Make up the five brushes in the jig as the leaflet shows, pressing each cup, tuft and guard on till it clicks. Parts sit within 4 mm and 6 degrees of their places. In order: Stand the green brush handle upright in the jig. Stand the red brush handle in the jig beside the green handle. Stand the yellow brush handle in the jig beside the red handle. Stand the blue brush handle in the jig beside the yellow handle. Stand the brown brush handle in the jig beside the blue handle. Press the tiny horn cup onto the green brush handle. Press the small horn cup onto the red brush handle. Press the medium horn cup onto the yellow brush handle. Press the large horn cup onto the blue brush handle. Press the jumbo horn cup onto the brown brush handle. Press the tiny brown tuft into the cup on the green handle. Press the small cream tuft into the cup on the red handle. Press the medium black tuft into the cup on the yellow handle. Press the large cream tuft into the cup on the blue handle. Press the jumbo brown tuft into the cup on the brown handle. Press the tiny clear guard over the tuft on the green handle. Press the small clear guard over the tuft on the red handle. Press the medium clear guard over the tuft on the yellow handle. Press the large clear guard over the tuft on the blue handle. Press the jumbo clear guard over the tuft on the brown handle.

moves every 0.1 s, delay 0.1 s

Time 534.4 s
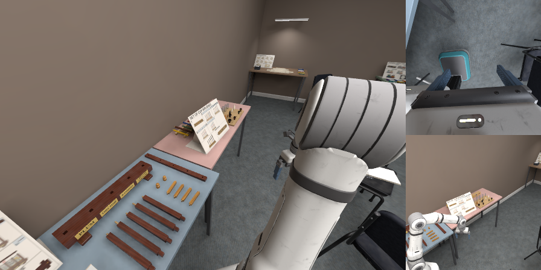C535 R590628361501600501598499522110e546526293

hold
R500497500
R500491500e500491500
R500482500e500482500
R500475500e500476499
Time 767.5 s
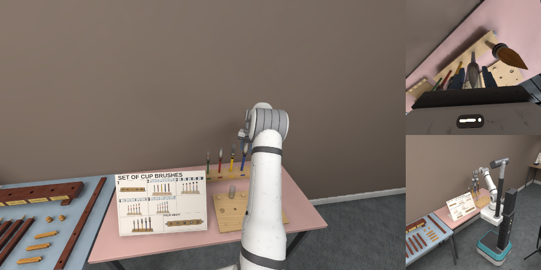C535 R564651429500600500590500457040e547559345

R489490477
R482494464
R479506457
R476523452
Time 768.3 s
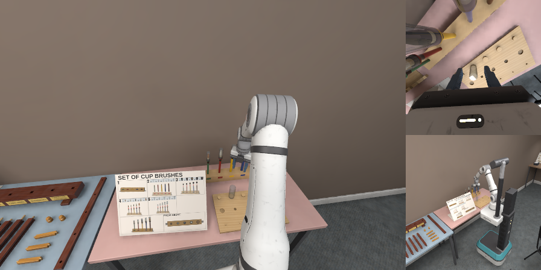C535 R548665397500600500590500457050e539543330

R483533466
R489528477
R494522487500500500500
R498512495
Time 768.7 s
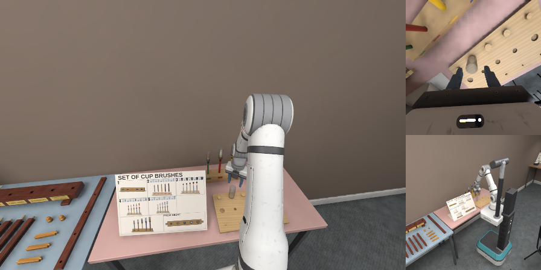C535 R543677387500600500590500457050e537544332

hold
hold
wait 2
R498509501
R496520501
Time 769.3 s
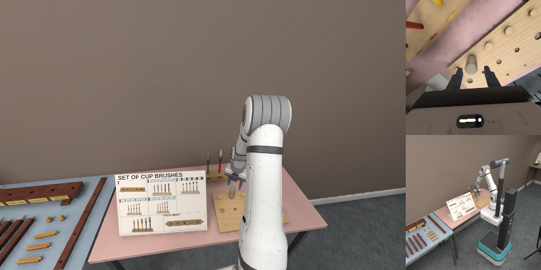C535 R543678386500600500590500457050e537544332

R496531501
R498535501
R500534500
R500529499
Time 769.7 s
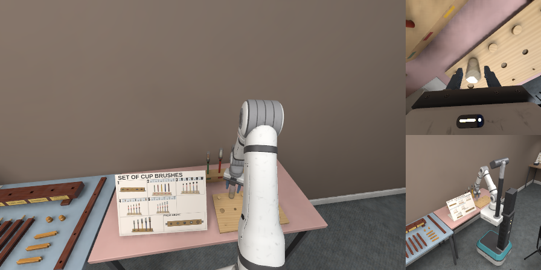C535 R542688387500600500590500457050e537551339

R500519499
R500510500
hold
hold
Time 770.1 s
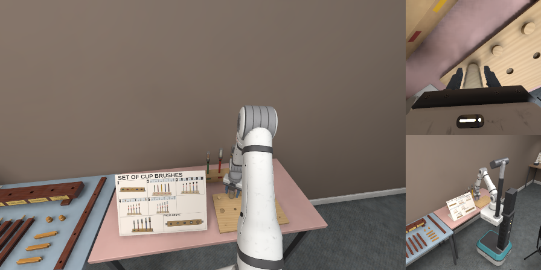C535 R542697387500600500590500457050e538556345

hold
R500500499500500500460
R500500499500500500460
R500500500500500500460
R500499500500500500460
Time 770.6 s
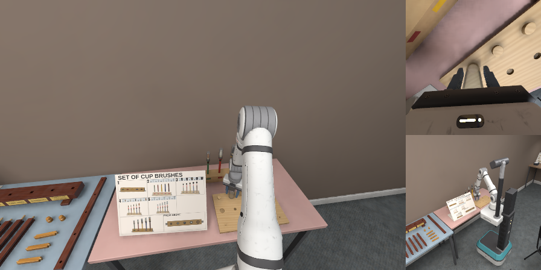C535 R542697387500600500590500457042e538557345

R500500500500500500466
hold
R500500500
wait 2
R500488500
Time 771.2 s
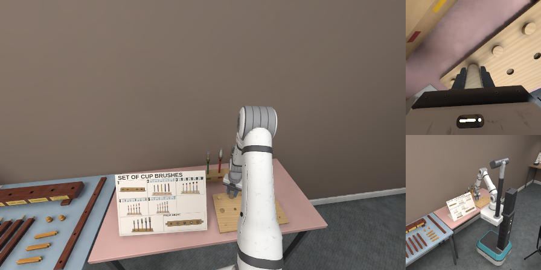C535 R542697387500600500590500457033e538557345

R501475501
R503462504
R506457506
R510453511
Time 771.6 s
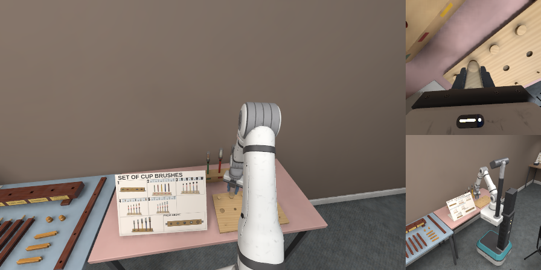C535 R542689388500600500590500457033e538551340

R514451515
R517447519
R520444522
R522443525
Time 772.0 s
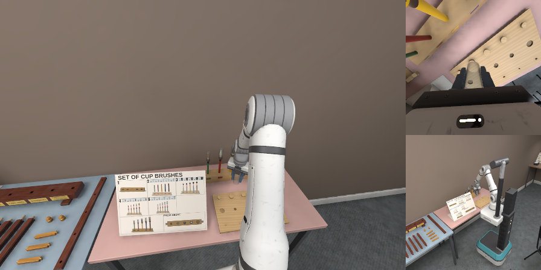C535 R547669393500600500590500457033e539543330

R523444526
R524445527
R526446528
R528449531
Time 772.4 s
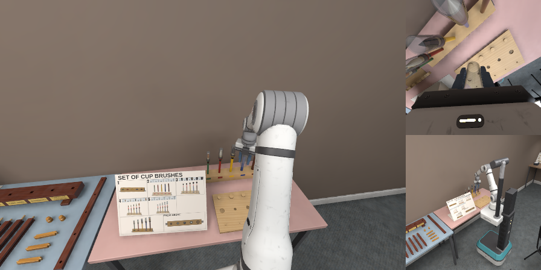C535 R557646403500600500590500457033e541540326

R530454534
R533463538
R536472540
R535484539
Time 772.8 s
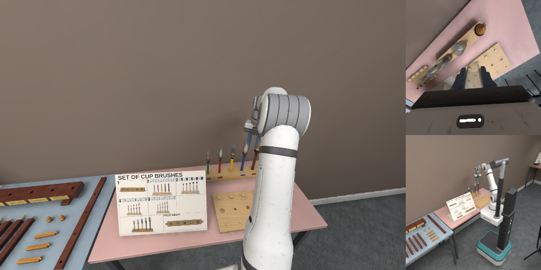C535 R570625419500600500590500457033e548547334

R531493535
R522502525
R514507515
R506507506
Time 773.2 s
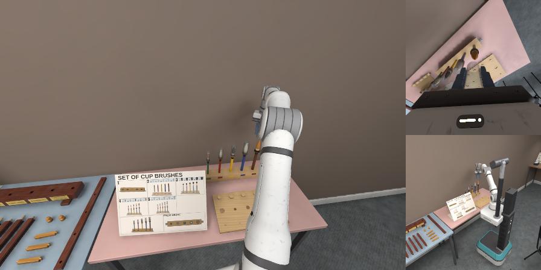C535 R581622431500600500590500457033e554559343

R502503502
hold
hold
hold
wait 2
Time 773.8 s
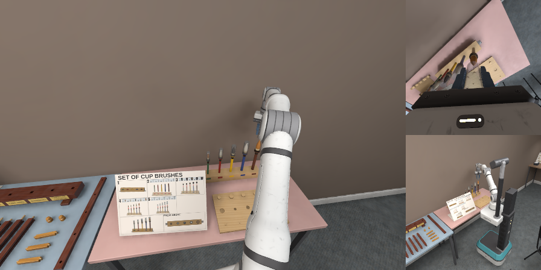C535 R582624432500600500590500457033e554560344

R500510500
R501522500499500500500
R501533500
R501537500
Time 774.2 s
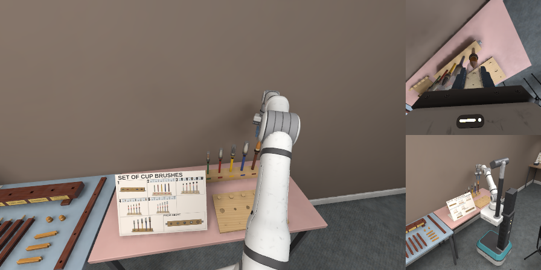C535 R583631432500600499590500457033e555561345

R500534499
R500527499
R500517500
R500509500
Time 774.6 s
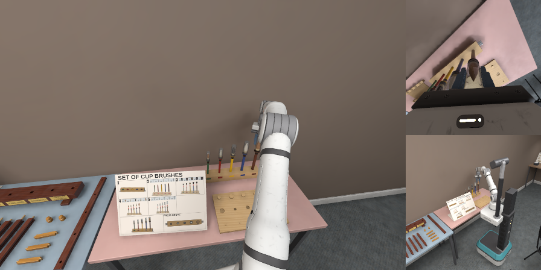C535 R583643432500600499590500457033e555563347

hold
hold
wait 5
R500501499
R500502499
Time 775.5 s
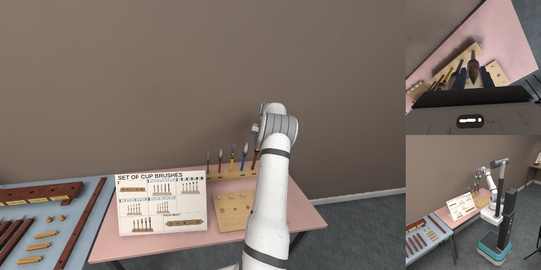C535 R583644432500600499590500457033e555564347

R500503500
R500503500
R499504500
R499504499
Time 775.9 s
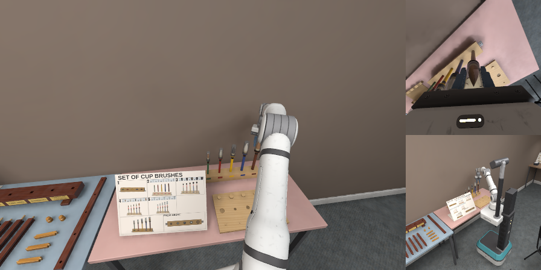C535 R583645432500600499590500457033e555564347

hold
hold
hold
R500503500
R500506500
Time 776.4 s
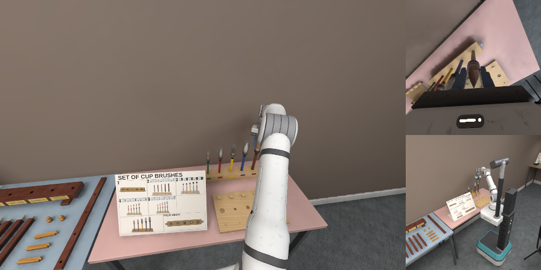C535 R582646432500600499590500457033e555564347

R500510500
R500510500
R500511500
R500510500
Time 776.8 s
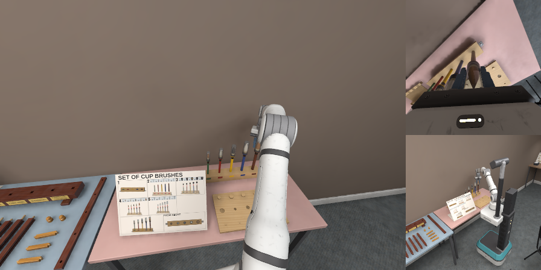C535 R583647433500600500590500457033e556565348

R500505500
R500500500
R500497500
R500495500
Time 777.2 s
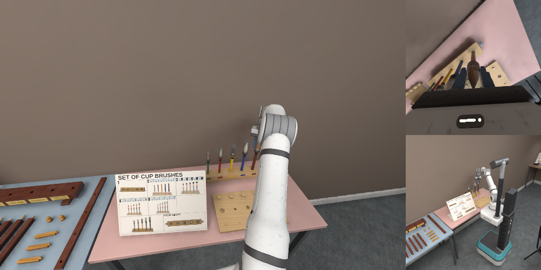C535 R582647432500600499590500457033e555564347

R500495499
hold
hold
hold
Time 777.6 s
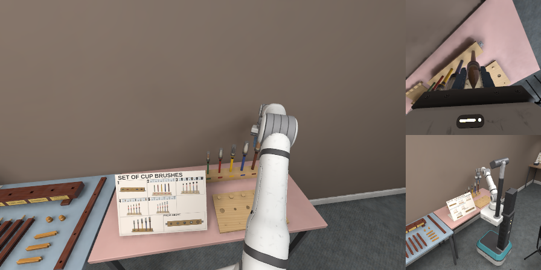C535 R582646432500600499590500457033e555564347

hold
R500501500
R500503500500500500510
R500503499
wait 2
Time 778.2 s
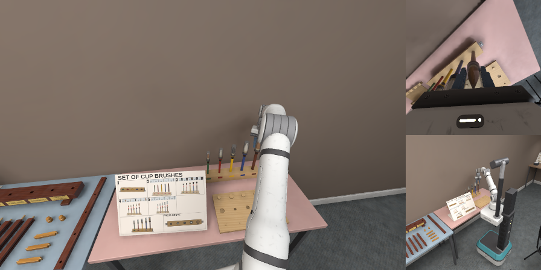C535 R582647432500600499590500457040e555564347

hold
hold
R496496491
R491490481
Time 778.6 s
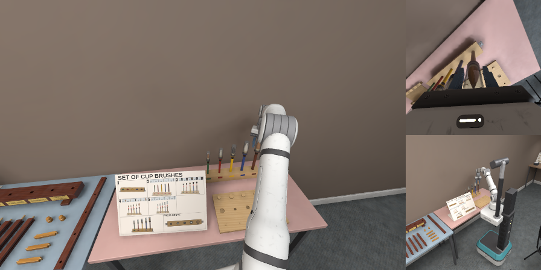C535 R582647432500600499590500457043e555564347

R487485470501498500500
R487484462503494499500
R489486455506486498500
R490487451510478497500
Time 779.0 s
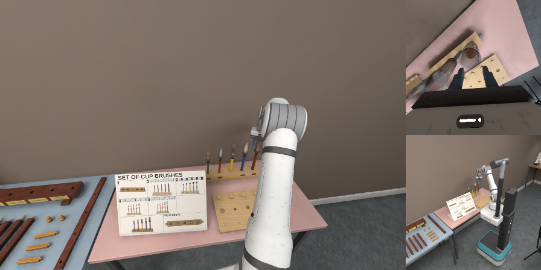C535 R577641416501600504594500465043e551547333

R491489451512474498500
R492491455512475498500
R493493465509480499500
R494495475507485500500
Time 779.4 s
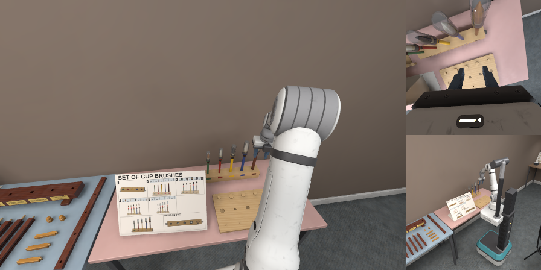C535 R574638400501598519600500495043e547535316

R497497485504490500500
R499499492
R499499497500498500500
R499500500
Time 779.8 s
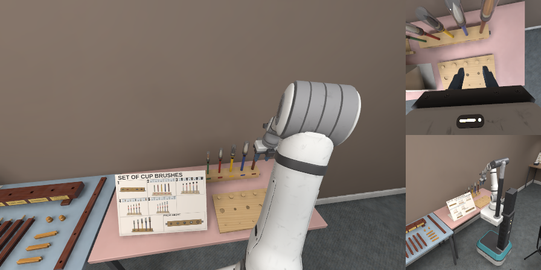C535 R573637395499597524600499507043e545530308

hold
hold
hold
hold
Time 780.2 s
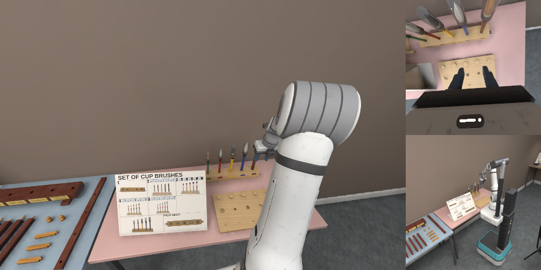C535 R573637395498597524600500508043e545530308

hold
hold
hold
hold
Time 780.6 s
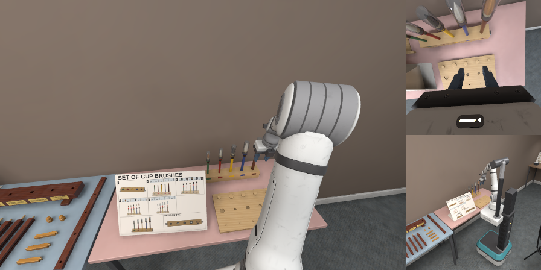C535 R573637395498597524600500508043e545531308

done
